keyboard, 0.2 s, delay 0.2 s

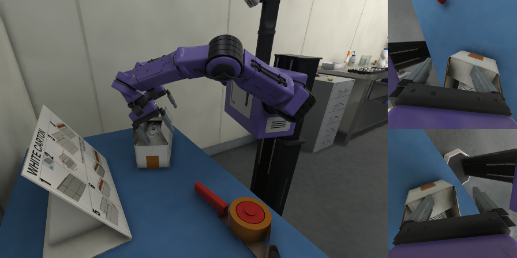R -135 327 926, 47 88 2, 88 -47 4, 94. L -124 329 657, 47 88 2, -88 47 -4, 93. Base. Camera 473, 1 42 91, 100 -1 0

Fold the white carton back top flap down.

R> a5 f3 x5 L> a4 f3 x5
